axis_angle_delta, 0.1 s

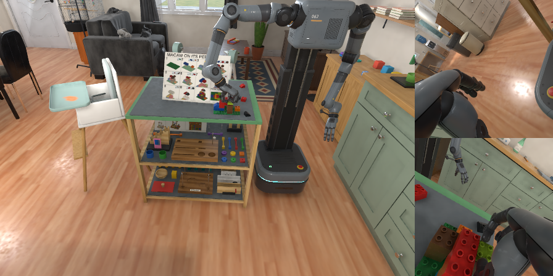R 292 -495 878, -6 2 -100, 18 98 1, 14, tips 17 25 108, 26 67 108, 6 44 66, -13 42 57. L 112 261 535, 20 14 -97, -85 52 -9, 96, tips 17 13 122, 29 -106 123, 6 -107 125, -18 -107 121. Base. Camera 1531 -633 1520, -81 1 -59, -1 100 2

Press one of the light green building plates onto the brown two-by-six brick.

right position: -0.2 0.1 -0.3; rotation: 0.47 0.67 0.57 0.1; gripper: 0.0; thumb: 0.2 0.3 -0.1; index: 0.0 -0.5 -0.1; middle: 0.0 0.0 0.0; ring: 0.0 0.0 0.0
left position: 0.0 0.0 0.0; index: 0.0 0.0 0.0; middle: 0.0 0.0 0.0
base: 0.0 0.0 0.0
